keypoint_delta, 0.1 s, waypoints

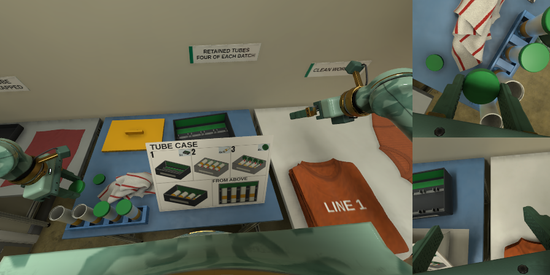R 325 383 373, -18 81 56, 96 3 28, 110. L -408 517 182, 18 98 5, 37 -2 -93, 46. Base. Camera 717, 0 81 58, 100 0 0

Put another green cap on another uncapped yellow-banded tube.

R500500500 L494486444497498499535496488 B500500500
